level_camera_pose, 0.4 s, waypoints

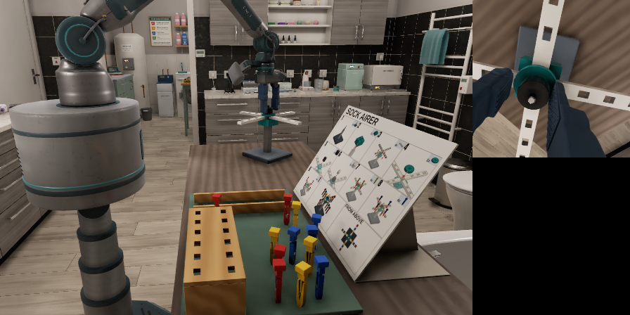R 110 215 1267, 0 100 1, -79 1 -62, 46. Base. Camera 413, 0 31 95, 100 1 0
R528554567500600501421501438046 B500500500

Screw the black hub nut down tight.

R532554565500600500499500400046
